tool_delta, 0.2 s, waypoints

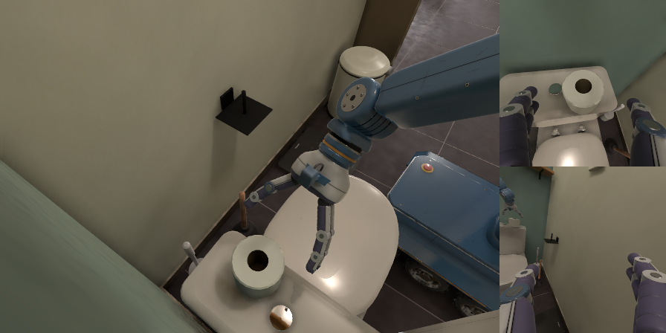R 613 385 1107, -96 5 -28, -28 -31 91, 126, tips 0 -75 146, 12 74 147, -12 74 147. L 45 463 188, -52 69 -50, -69 0 73, 126, tips 0 75 145, 12 -74 147, -12 -74 147. Camera 1287, -1 82 57, 100 2 0

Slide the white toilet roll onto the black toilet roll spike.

R500500500 L494499521500500500500
